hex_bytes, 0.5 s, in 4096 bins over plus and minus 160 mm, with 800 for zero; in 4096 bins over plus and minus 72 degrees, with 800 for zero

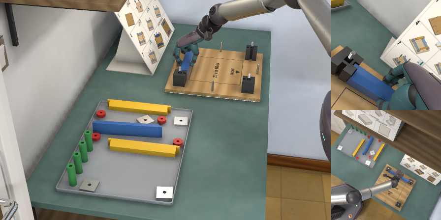R 83 903 1626, 0 100 4, -98 -1 20, 24, tips 14 26 124, 23 65 126, 6 66 126, -10 43 55, -22 42 50. Base. Camera 1755, 0 57 82, 100 0 0

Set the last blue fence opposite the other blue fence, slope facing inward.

800800800800800800A4280D7CE80380D84180180184C8058047D28458067DC857800800800
